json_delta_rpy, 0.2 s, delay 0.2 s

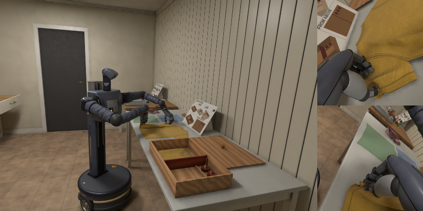R 318 185 61, -11 13 -99, -66 73 17, 0, tips 14 41 125, 21 52 126, 2 50 127, -13 47 122, -28 49 109. L 437 479 17, 4 0 -100, -99 14 -4, 30, tips 15 -24 125, 21 -69 125, 4 -68 126, -13 -70 121, -28 -73 110. Base. Camera 1388 -1176 605, -53 82 -21, 83 55 4

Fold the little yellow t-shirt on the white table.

{"left": {"position": {"x": 2.4, "y": 0.1, "z": -0.2}, "grip": 0.13, "thumb": {"thumb_x": -0.1, "thumb_y": -2.7, "thumb_z": 0.1}, "index": {"index_x": 0.0, "index_y": 3.4, "index_z": 0.0}, "middle": {"middle_x": 0.0, "middle_y": 3.1, "middle_z": 0.1}, "ring": {"ring_x": 0.0, "ring_y": 3.4, "ring_z": 0.0}, "little": {"little_x": 0.0, "little_y": 4.4, "little_z": 0.0}}}
